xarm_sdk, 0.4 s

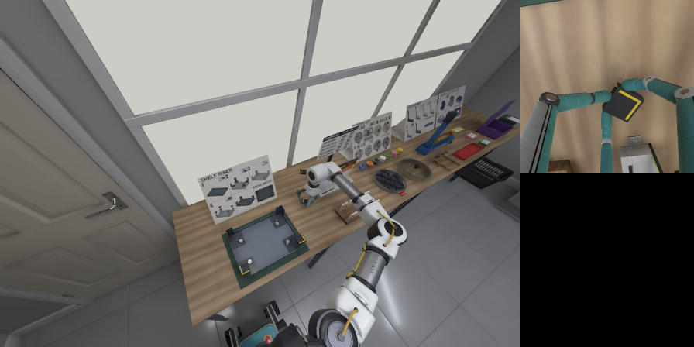R 542 -542 37, 0 0 -100, 79 -61 0, 25, tips 0 0 197, 26 14 199, -24 13 199. Base. Camera 164 -46 965, 59 -29 -75, -44 -90 0
arm.set_servo_cartesian([542.3, -541.8, 37.2, 179.8, -0.1, 52.4])
arm.set_gripper_position(124)
arm.move_thumb(0.0, 0.3, 197.2)
arm.move_index(25.6, 14.3, 198.6)
arm.move_middle(-24.4, 13.1, 198.7)
base.move(0.0, 0.0, 0.0)

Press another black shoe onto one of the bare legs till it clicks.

arm.set_servo_cartesian([541.6, -542.3, 37.4, 179.8, -0.1, 52.4])
arm.set_gripper_position(51)
arm.move_thumb(0.0, 16.1, 190.2)
arm.move_index(-1.9, 0.8, 189.5)
arm.move_middle(4.0, -0.4, 188.7)
base.move(-0.2, 0.0, 0.0)
